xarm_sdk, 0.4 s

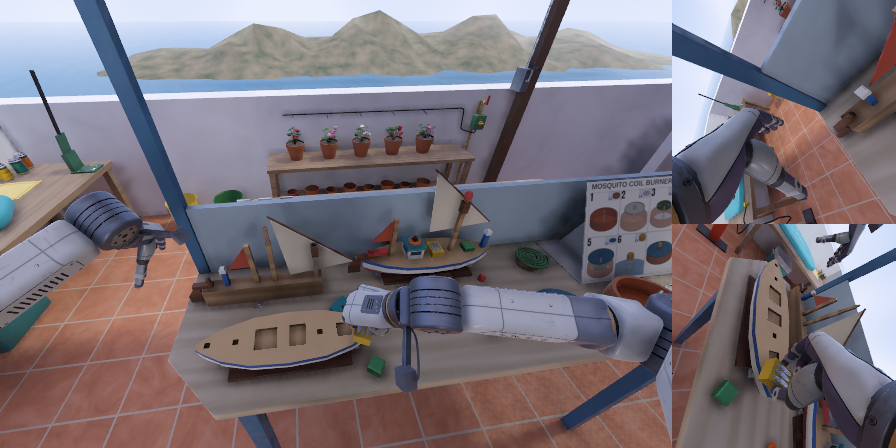R 439 -111 124, 28 -14 -95, 47 88 1, 19, tips 15 22 124, 16 67 125, 7 43 67, -10 40 59, -20 38 57. L 619 350 196, -1 32 -95, -100 -2 1, 96, tips 15 12 123, 21 -106 124, 4 -106 125, -13 -107 122, -28 -104 102. Base. Camera 136 -12 641, 78 -11 -61, -13 -99 0
right.set_servo_cartesian([439.2, -110.7, 124.5, 179.3, 18.3, 152.0])
right.set_gripper_position(164)
right.move_thumb(14.9, 21.8, 124.0)
right.move_index(15.8, 67.3, 125.3)
right.move_middle(6.6, 43.4, 66.8)
right.move_ring(-9.6, 40.1, 59.5)
right.move_little(-20.2, 38.3, 56.6)
left.set_servo_cartesian([618.9, 350.0, 195.9, 179.5, 18.8, -89.2])
left.set_gripper_position(850)
left.move_thumb(15.0, 12.0, 123.1)
left.move_index(21.1, -105.7, 124.2)
left.move_middle(4.0, -106.2, 125.3)
left.move_ring(-12.6, -106.9, 121.5)
left.move_little(-28.2, -104.4, 102.2)
base.move(0.0, 0.0, 0.0)

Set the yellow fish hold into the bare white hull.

right.set_servo_cartesian([456.4, -20.4, 131.5, 179.2, 19.0, 169.8])
right.set_gripper_position(32)
right.move_thumb(16.3, 38.6, 120.1)
right.move_index(17.6, 50.8, 120.6)
right.move_middle(6.5, 43.5, 66.7)
right.move_ring(-9.7, 40.3, 58.9)
right.move_little(-19.5, 38.2, 57.1)
left.set_servo_cartesian([618.7, 350.1, 196.0, 179.5, 18.7, -89.2])
base.move(0.0, -0.1, 0.0)
